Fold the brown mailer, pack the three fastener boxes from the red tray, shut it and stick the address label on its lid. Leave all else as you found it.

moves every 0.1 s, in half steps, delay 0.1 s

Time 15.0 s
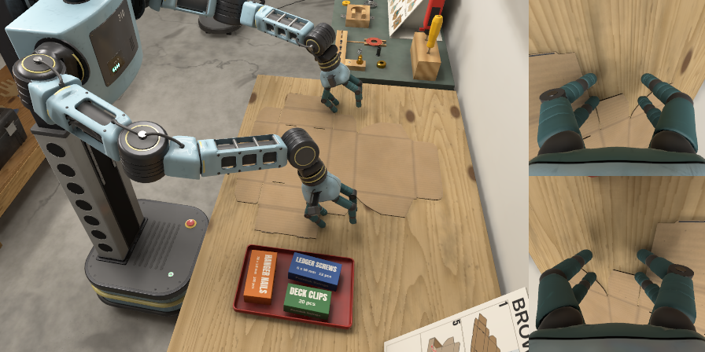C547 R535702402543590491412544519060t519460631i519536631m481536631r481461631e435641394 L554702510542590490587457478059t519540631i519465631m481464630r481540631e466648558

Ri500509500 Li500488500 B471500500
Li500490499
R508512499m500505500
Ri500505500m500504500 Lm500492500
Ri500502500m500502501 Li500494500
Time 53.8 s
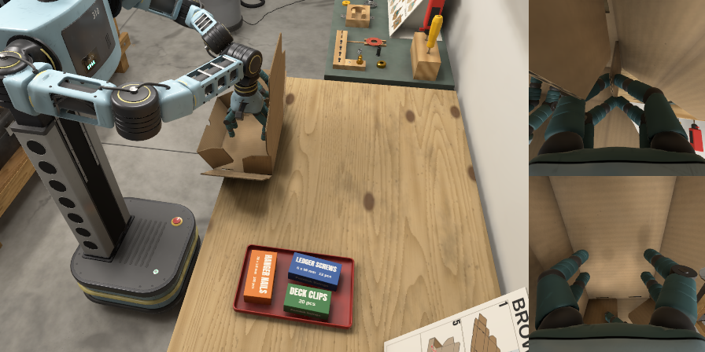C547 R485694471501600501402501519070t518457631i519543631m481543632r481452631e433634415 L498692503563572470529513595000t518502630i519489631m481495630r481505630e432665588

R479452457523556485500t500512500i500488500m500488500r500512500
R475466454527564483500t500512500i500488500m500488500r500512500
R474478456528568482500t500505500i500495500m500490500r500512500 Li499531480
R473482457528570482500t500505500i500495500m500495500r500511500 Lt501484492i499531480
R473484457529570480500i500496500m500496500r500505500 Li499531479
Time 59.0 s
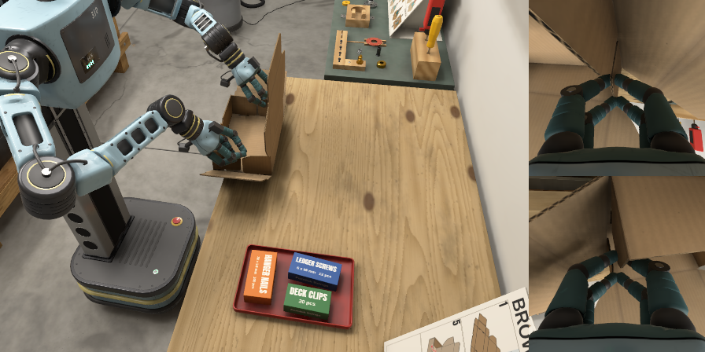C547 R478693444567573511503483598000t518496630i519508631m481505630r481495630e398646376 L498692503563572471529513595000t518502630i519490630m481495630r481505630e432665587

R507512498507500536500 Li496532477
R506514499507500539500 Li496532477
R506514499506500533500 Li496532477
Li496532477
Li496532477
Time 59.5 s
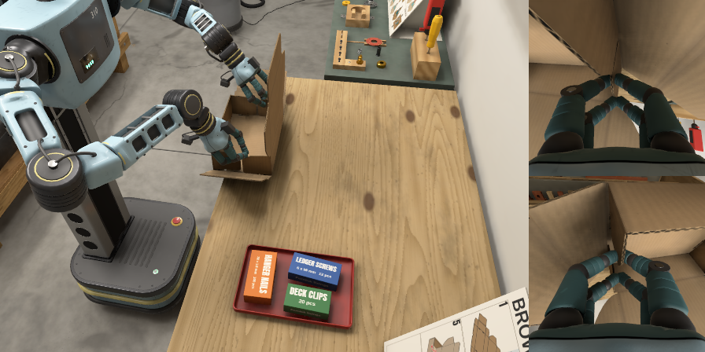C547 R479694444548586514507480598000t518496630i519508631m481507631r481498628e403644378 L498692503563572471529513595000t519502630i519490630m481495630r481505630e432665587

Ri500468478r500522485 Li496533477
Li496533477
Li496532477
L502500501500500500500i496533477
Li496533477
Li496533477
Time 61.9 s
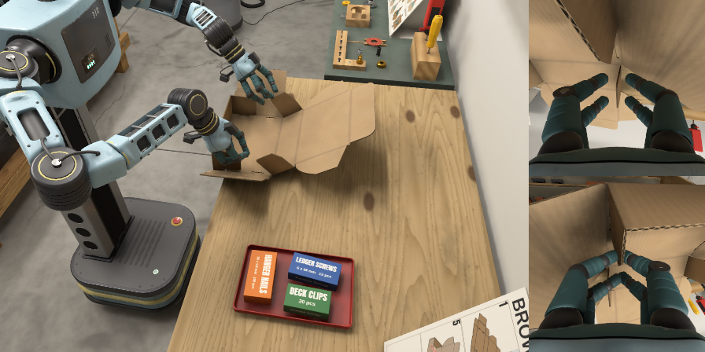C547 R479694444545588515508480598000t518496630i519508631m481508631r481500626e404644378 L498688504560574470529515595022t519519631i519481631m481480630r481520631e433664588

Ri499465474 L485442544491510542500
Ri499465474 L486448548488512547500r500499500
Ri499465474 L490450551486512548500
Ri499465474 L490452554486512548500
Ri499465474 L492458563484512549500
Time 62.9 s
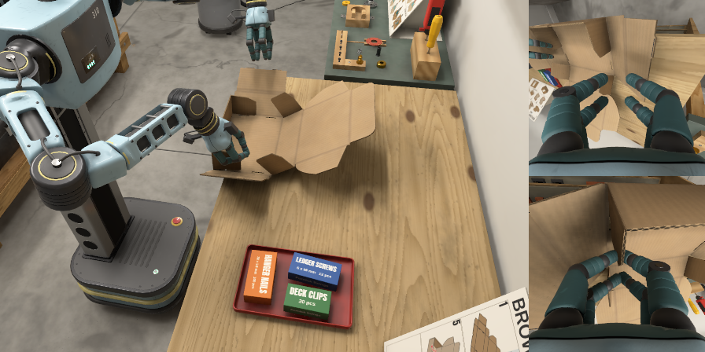C547 R479694444545588515507480598000t518496630i519508631m481508631r481500626e404644378 L494672531506584445524552582022t519519631i519481631m481480630r481520631e431652598

Ri498465473 L524548623466506519500
Ri498465473 L518572595474504513500
Rt501517492i498465473 L512598559484502507500
Ri498465473 L504612529
Ri498465473 L499612502
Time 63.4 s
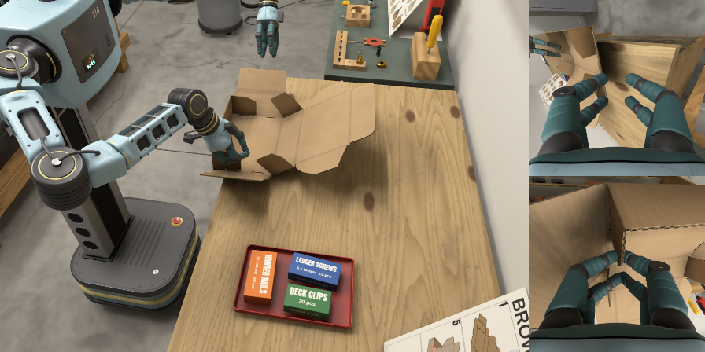C547 R479694444545588515507480598000t518496630i519508631m481508631r481500626e404644378 L498684552495570429520570568022t519519631i519481631m481480630r481520631e426653602

Ri498465473 L494602479502500501500
Ri498465473 L490578453
Ri498465473 L486546432t500502500i500498500r500501500
Ri498465473 L486510429
Ri498465473 L487476440
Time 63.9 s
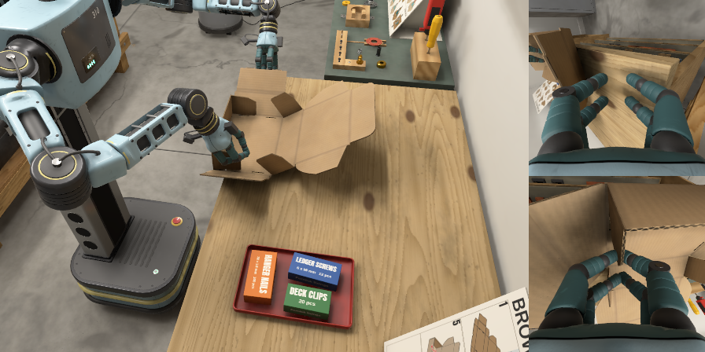C547 R479694444545588515508480598000t518496630i519508631m481508631r481500626e404644378 L497701545494570429520571568024t519520631i519480631m481480630r481520631e425659599

Ri498465473 L490450453498500499500
Ri498465473 L491436457497500500500m500499500r500501500
Ri498465473 L491434451494500501500
Ri498465473 L490438446
Ri498465473 L488444439493502502500e514506486
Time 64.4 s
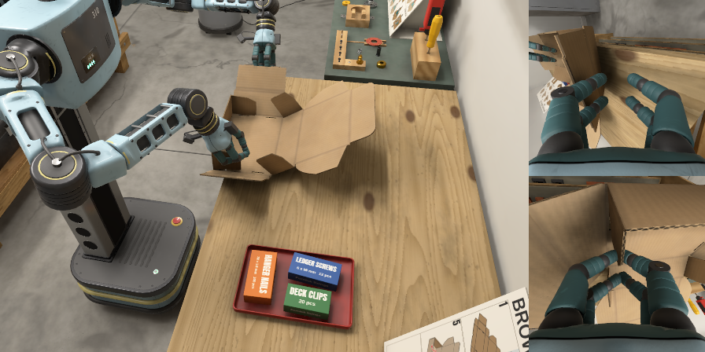C547 R479694444545588515508480598000t518496630i519508631m481508631r481500626e404644378 L495691535495569428520571567026t519521631i519479631m481479630r481521631e425658599

Ri498465473 L486448435493502502500m500499501e515510481
Ri498465472 L486456429492502501500
Ri498465472 L485464426m500498501
Ri498465472 L485474423493500499500
Rt502516492i498465472 L484482422493500502500
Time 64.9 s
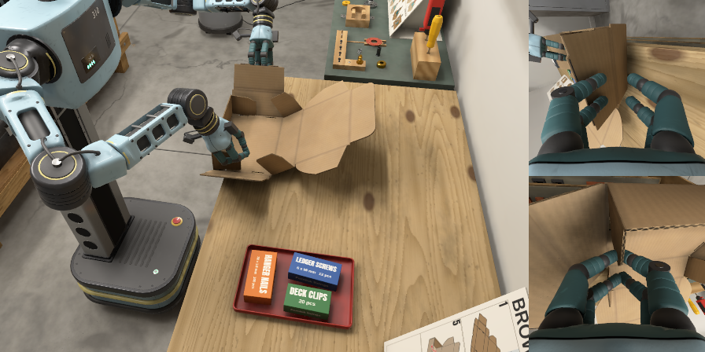C547 R479694444545588515508480598000t518496630i519508631m481508631r481500626e404644378 L492682521494566425520574564026t519521631i519479631m481479631r481521631e428660596

Ri498465472 L485488426497500500500
Ri498465472 L486494435506500499500
Ri498465472 L489502444513500497500
Ri498465472 L490512453515498497500m500498500
Rt501516492i498464472 L492524465515498497500
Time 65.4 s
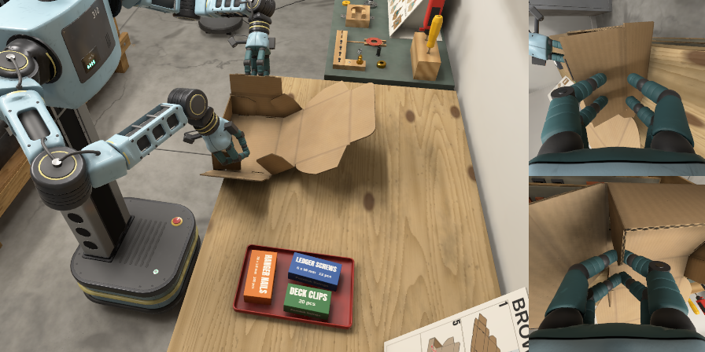C547 R479694444545588515508480598000t518496630i519508631m481508631r481500626e404644378 L490681508494568427520573566026t519521631i519479631m481479631r481521631e432662591

Ri498464472 L495534475515498497500i500499500
Ri498464472 L496540486510500498500
Ri498464472 L498542493501500498500i500499501
Ri498464472 L498540499494500501500i500500501m500501500
Ri498464472 L500536503i500501500
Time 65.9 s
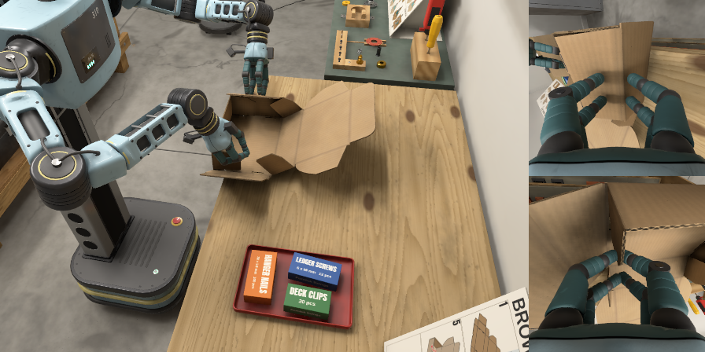C547 R479694444545588515507480598000t518496630i519508631m481508631r481500626e404644378 L489687504495572431520568570030t519521631i519475631m481477631r481521631e434663588

Ri498464472 L499526502501500498500t500497500i500506499m500505500r500497500
Ri498464472 L498518499513498497500t500498500i500507499m500503500r500498500
Ri498464472 L498514493527498496500i500507499
Ri498464472 L496514489539496493500t500499499i500507498m500506498r500497499
Ri498464472 L496516489546496491500t500496499i500511497m500509497r500493498
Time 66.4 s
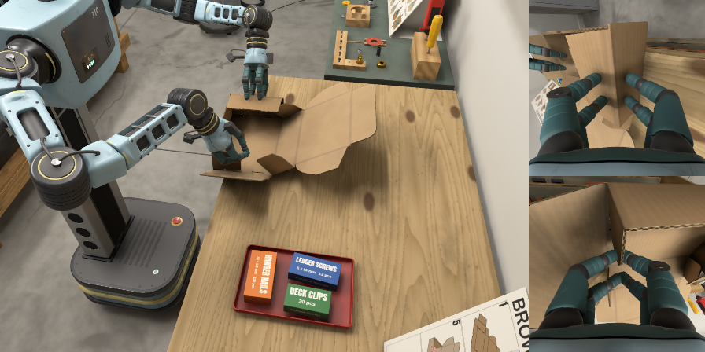C547 R479694444546588515508480598000t518496630i519508631m481508631r481500626e404644378 L489691504496576435520564574031t519519631i519472632m481478631r481519631e433663588

Ri498464472 L496522486552496491500
Ri498464472 L496530489554494490500i500509498
Ri498464471 L498534490554494490500i500507499
Ri498464471 L496542492552494491500
Ri498464471 L496550492545496493500
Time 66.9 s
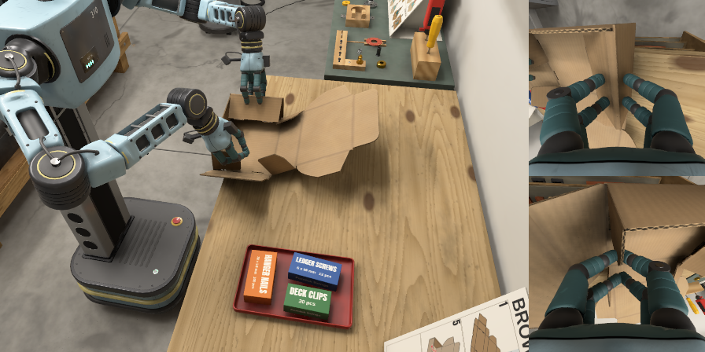C547 R479694444546588515507480598000t518496630i519508631m481508631r481500626e405644379 L489693502504593463520535591022t519516630i519478629m481482629r481515629e440660582

Ri498464471 L498544493541496494500m500507499r500496499
Ri498464471 L498538493538496495500t500498499i500504499m500508498r500494498
Ri498464471 L497528495531498494500t500497499i500504499m500508498r500493498
Ri498464471 L498520496t500496498i500506498r500491497
Ri498464471 L498510499i500506499m500507498r500490497
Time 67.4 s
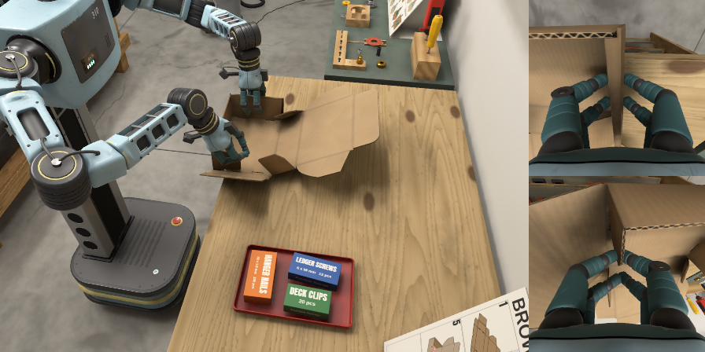C547 R479694444545588515507480598000t518496630i519508631m481508631r481500626e404644378 L489700502509599489519509598016t519515629i519483629m481486629r481515629e445659573

Ri498464471 L499504502t500496499i500506499m500507498r500489497
Ri498464471 L499502504502500501500t500496499i500505499m500507498r500489496
Ri498464471 L499502504t500496498i500505498m500507497r500489495
Ri498464471 L501502506t500494498i500508497m500510496r500486494
Ri498464471 L501500506t500492498i500509497m500512496r500485494
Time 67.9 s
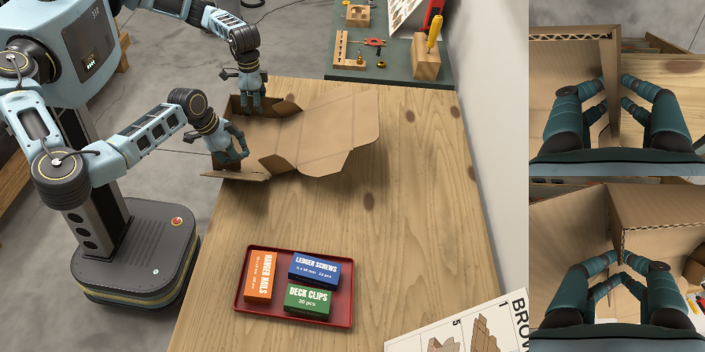C547 R479694444545588515507480598000t518496630i519508631m481508631r481500626e404644378 L489701503509599491519507598007t519511628i519488628m481490628r481511628e446659572

Ri498464471 L501500506i500510496m500513495r500484494
Ri498464471 Lt500493498i500512495m500515493r500484493
Rt501515493i498464471 Lt500493497i500514493m500517491r500483492
Ri498464471 Lt500492497i500515493m500519491r500482491
Ri498464471 Lt500492496i500516492m500520490
Ri498464471 Lt500491496i500518491m500521489r500480490
Ri498464471 Lm500522488r500480489
Ri498464471 Lt500490495i500520489m500523487r500478488
Ri498464471 Lt500489495i500521489m500524486r500478487
Ri498464471 Li500522488m500525485r500477486
Ri498464471 Lt500488494i500523487m500526484r500476485
Ri498464471 Lm500527484r500475485
Ri498464470 L500502503506498499500t500491496i500518491m500522488r500480489
Ri498464470 L499504502518498497500t500494498i500514493m500518491r500484492
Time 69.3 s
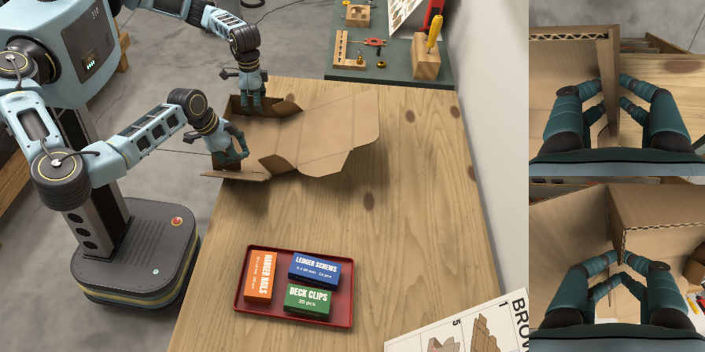C547 R479694444545588515507480598000t518496630i519508631m481508631r481500626e404644378 L489701503509599491519507598004t519508628i519489628m481490629r481509628e446659573

Ri498464470 L499506502527498496500t500496499i500511495m500515493r500487494
Ri498464470 L499508502529498496500t500497499i500509496m500513494r500489495
Ri498464470 L499508502523498498500t500498499i500508497m500512495r500490496
Ri498464470 L500508503514498499500t500499499i500506497m500510495r500491496
Ri498464470 Li500505498m500509496r500492496
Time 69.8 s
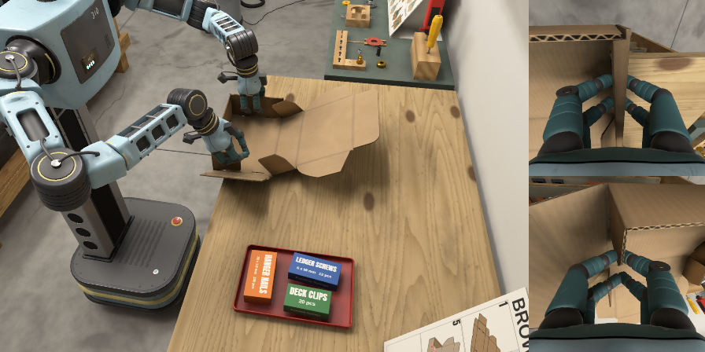C547 R479694444546588515508480598000t518496630i519508630m481508631r481500626e404644378 L489701503512599507517491598005t519510629i519489628m481490628r481510629e448658567

Ri498464470 Lt500498500i500504499m500508497r500491496
Ri498464470 Lt500499500m500507497
Ri498464470 Li500503499m500507498r500492497
R502500501i498464470
Ri498464470
Ri498464470
Ri498464470
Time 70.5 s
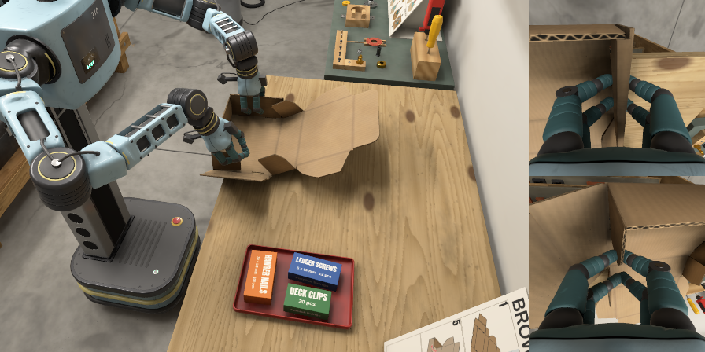C547 R479694444545588515508480598000t518495630i519508630m481508631r481500626e405644378 L489701503512599508517490598006t519510629i519488628m481490628r481511629e449658566

R500500503i498464470
Ri498464470
Rm500468477
R499500502r500521484
Rm500469477
Rr500520484
Rm500470478r500519485
R500500503m500471478r500518485
Rm500472479r500517485
Rt500507496i500480487m500488492r500506493
Rt500499500i500501500m500506502r500494500
Rt500497500i500503500m500509503r500492501
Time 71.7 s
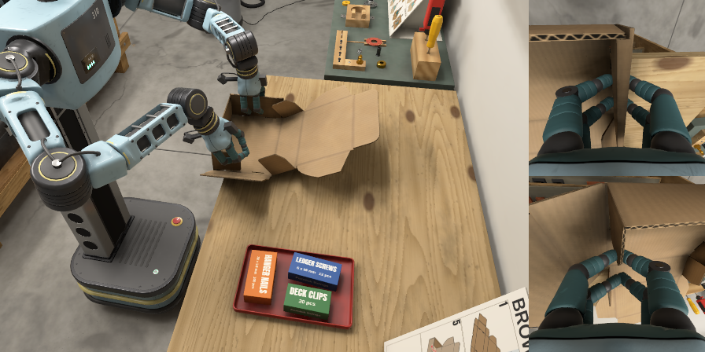C547 R479694444545588515508480598000t518495630i519508630m481508630r481499624e405644378 L489701503512599508517490598006t519510629i519488628m481490628r481511629e449658566

Rt500495500i500504500m500511502r500491501 Li500503499
Rt500488500i500510500m500513501r500486503
Rt500485500i500513500m500512500r500484504
Ri500510500m500507500r500487505
Ri500505500
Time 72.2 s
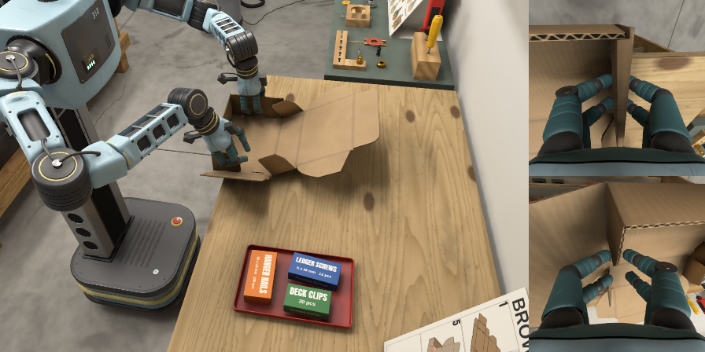C547 R480694444545588515508480598019t518483631i519518631m481522632r481484626e405644378 L489701503512599508517490598006t519510629i519488628m481490628r481511629e449658566

Rm500500499
Rr500499501
R510492498498500499500i500501500r500498501
R532480493495502493500t500499501r500499501
R553466486493502489500
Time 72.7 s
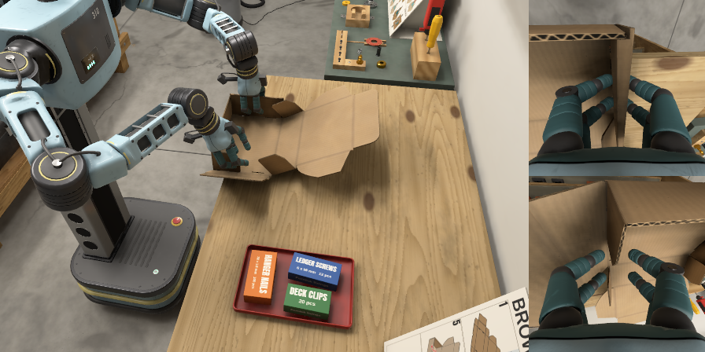C547 R480693444546588514508480598030t518477630i519523631m481525631r481476630e405644378 L489701503512599508517490598006t519510629i519488628m481490628r481511629e449658566

R565454483491502485500
R569454482491502485500
R574460483492502488500m500499500r500501501
R575476484
R574492488497500495500r500501500
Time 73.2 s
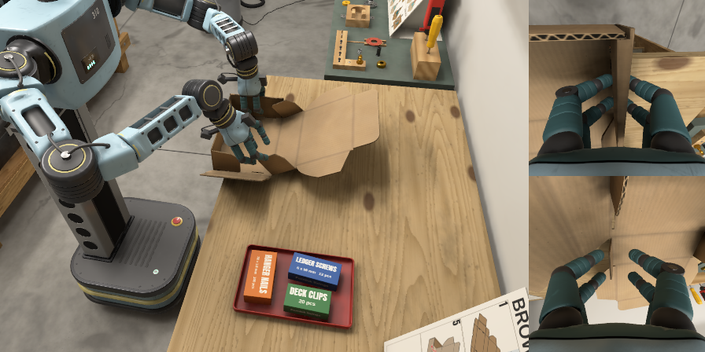C547 R494685440553584509507485599032t518476631i519523631m481524631r481476631e409642381 L489701503512599508517490598006t519510629i519488628m481490628r481511629e449658566

R569506489
R562514491 L499506504
R546516494e522502523
R527512496e514498514
hold
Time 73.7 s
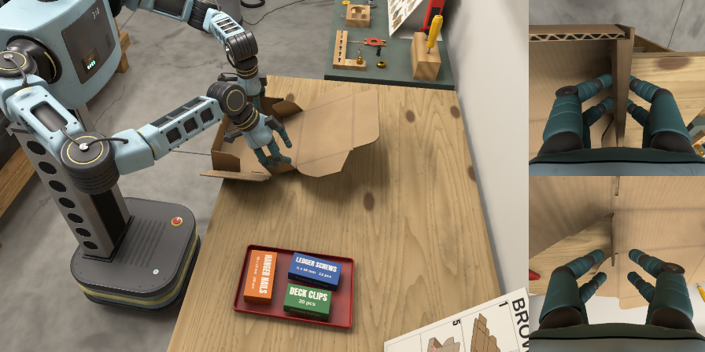C547 R507687438554584509507485599032t518476631i519523631m481524631r481477631e415642387 L489701503512599508517490598006t519510629i519488628m481490628r481511629e449658566

hold
Rt500506500i500495500m500495500r500504500
hold
Rt500506500m500495500r500504500
Rt500506500i500495500m500495500r500504500
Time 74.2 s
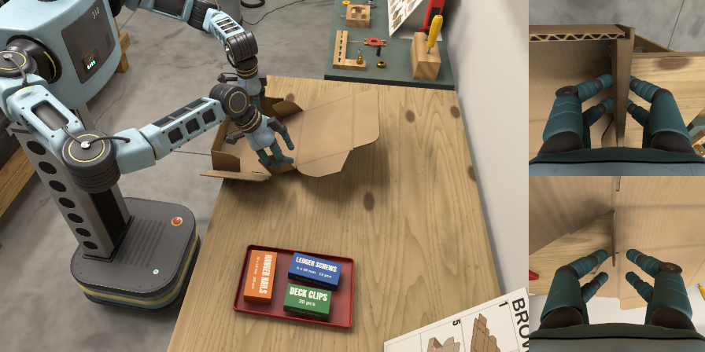C547 R508687438554583508507485599023t518481631i519520631m481520631r481480631e416641388 L489701503512599508517490598006t519510629i519488628m481490628r481511629e449658566

Rt500506500i500495500m500495500r500504500
Rt500506500i500495500m500495500r500504500
Rt500506500i500495500m500495500r500504500
Rt500506500i500495500m500495500r500504500
Rt500506499i500495500m500495500r500504500
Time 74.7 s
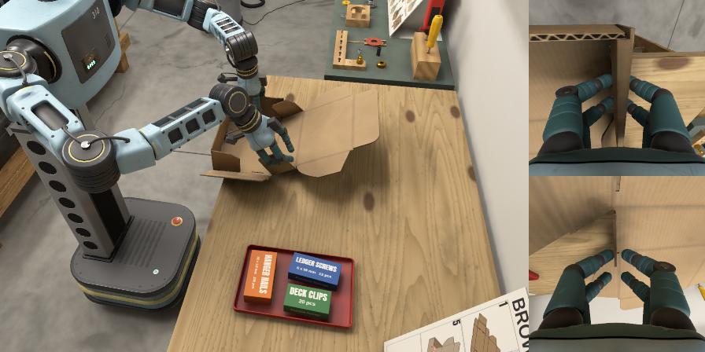C547 R508687438554583508507485599007t518490632i519513631m481513631r481485631e416641388 L489701503512599508517490598006t519510629i519488628m481490628r481511629e449658566

Rt500505499i500495500m500495500r500504500 Lm500508497
Ri500495500m500495500r500504500
Rt501500500i500501500m500495500r500504500
Ri500501500r500504501
Rr500504501 Lt500499500
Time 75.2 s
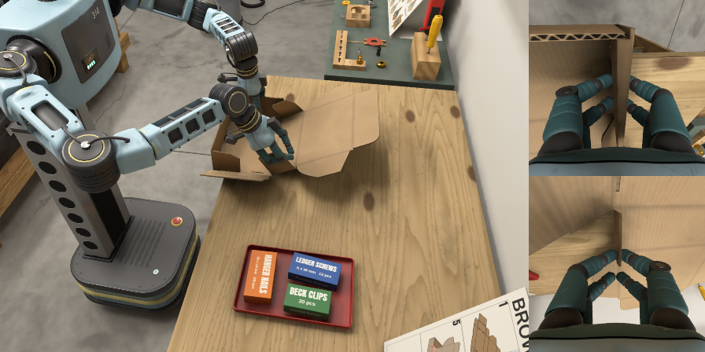C547 R508687438554583508507485599001t519493631i519511632m481506631r481491631e416641388 L489701503512599508517490598006t519510629i519488628m481490628r481511629e449658566

Rt500501500r500505500
Rt499508496i500487494m500488494r500511494 Li500502500
Rt499516492i500476487m500477486r500521487
Rt500520488i500469481m500469479r500528480
R506502502 Li500503499
R517506498
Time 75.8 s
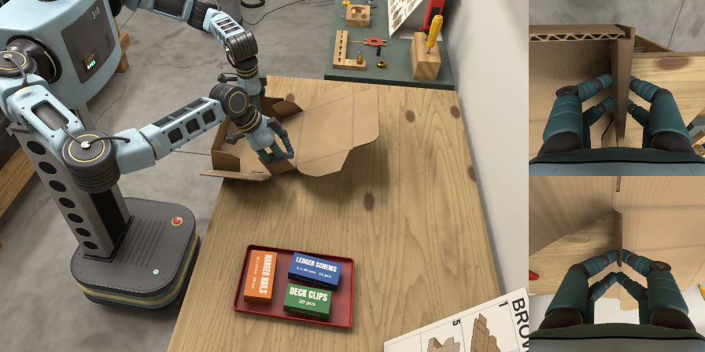C547 R508687438554583508507485599000t519496630i519509631m481504631r481494630e416641388 L489701503512599508517490598007t519511629i519488628m481490628r481511629e449658566

R528512497
R532516495
R531520497
R525524497
R518522500
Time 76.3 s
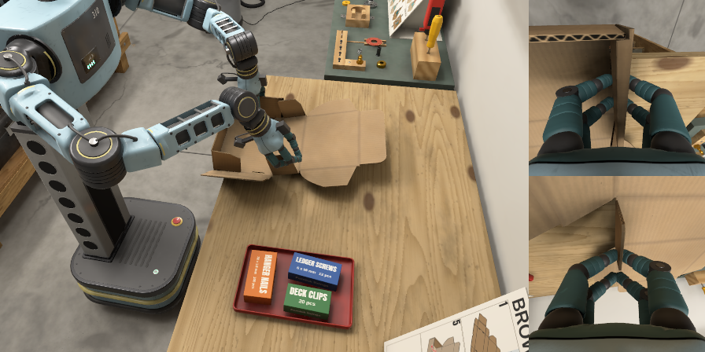C547 R513690437554584509507485599000t519496630i519509631m481504631r481494630e418642391 L489701503512599508517490598007t519511629i519488628m481490628r481511629e449658566

hold
hold
hold
hold
L499500502500500500500
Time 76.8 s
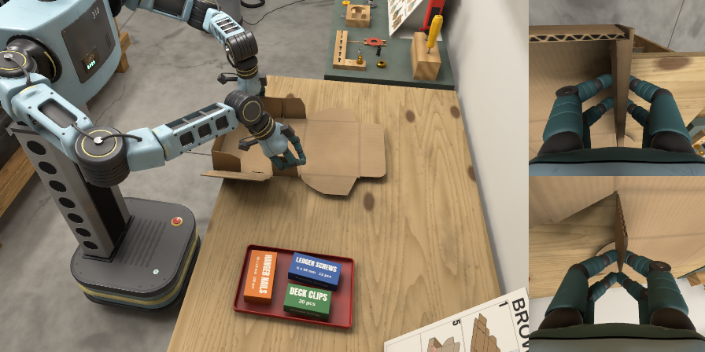C547 R515692436554584509507485599000t519496630i519509631m481504631r481494630e420643393 L489701503512599508517490598007t519511629i519488628m481490628r481511629e449658566

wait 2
Lm500507497
L499500502
hold
Rm500471480r500526481
Rm500472480r500525481 Lt500499500
Rt500517491i500470481m500473480
Rt500517490r500526482 Lt500499500i500501500m500503499r500496499
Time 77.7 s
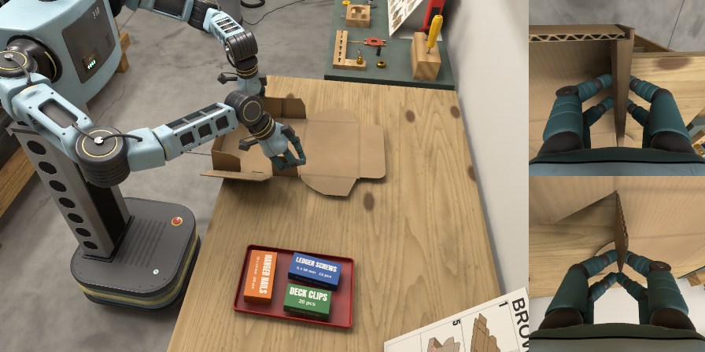C547 R515692437554584509507485599000t519496630i519509631m481503630r481494630e420643392 L489701503512599508517490598007t519511630i519488628m481490628r481511629e449658567

Lt500500499i500499500m500499500r500501500
Rm500473481 Lt500502500i500498500m500498500r500502500
Rm500474481r500526482 Lt500504500i500496500m500497500r500504500
Rm500473481r500527482 Li500497500
hold
R497502500 L497498500
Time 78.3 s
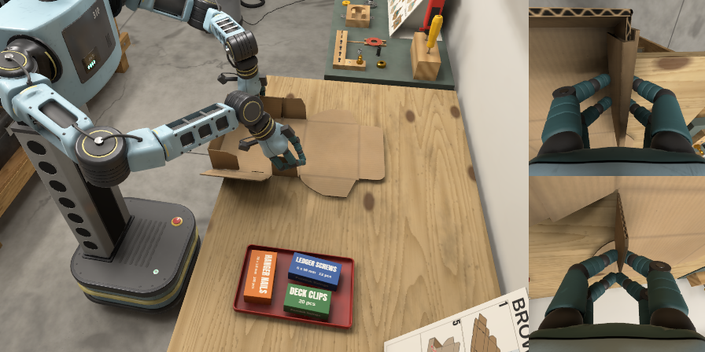C547 R515692437554584509507485599000t519496630i519509631m481503630r481493630e420643392 L489701503512599508517490598015t519514630i519484629m481486629r481515630e449658566

Lt500501500i500499500m500499500
L499490502494500501500t500508501i500492501m500492501r500507501
L499478504487500503500t500508501i500489502m500489502r500508501
L499466507481500505500t500507501i500488502m500489502r500507501
L499456507476502504500i500490502m500491502r500504501
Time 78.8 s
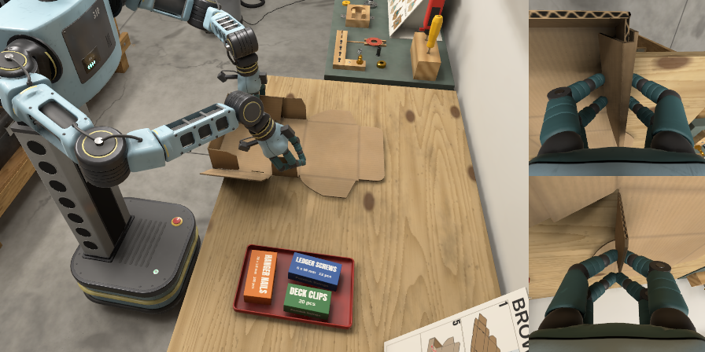C547 R515692436554584509507485599000t519496630i519509631m481503630r481493630e420643392 L489699503512599505517493598031t519522631i519475630m481477630r481521630e448657567

L498450506476502504500
Ri499469480m500472481r500528482 L498446506476502504500
L498444509479500504500i500501500m500503499r500501500
L500440510479502504500i500503500m500505499
L500436513482502500500i500504500
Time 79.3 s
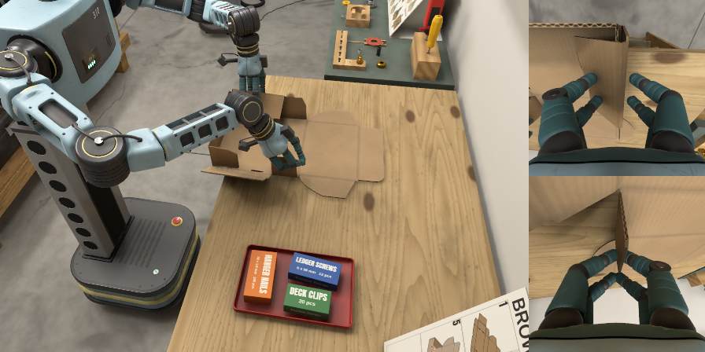C547 R515692437554584509507485599000t519496630i519509631m481503630r481493630e419643392 L489689504509599488518510598041t519524631i519466632m481472631r481524631e447656574

L500432516486502499500i500505500m500503500
L500430518488500498500i500506500
L500428518491500498500i500506499
L500442516493500499500
L500464510496502499500
